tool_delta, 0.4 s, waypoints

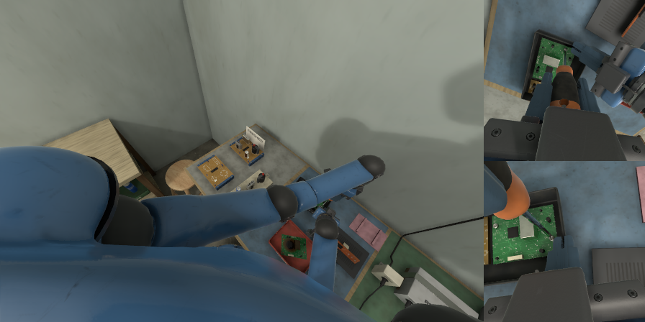R 401 777 236, 45 73 51, 75 0 -66, 2. L 401 653 271, 0 100 0, -53 0 -85, 33. Base. Camera 1622, 0 83 56, 100 0 0

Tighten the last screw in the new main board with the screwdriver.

R500500500500499499498 L501502500500500396490 B500500500
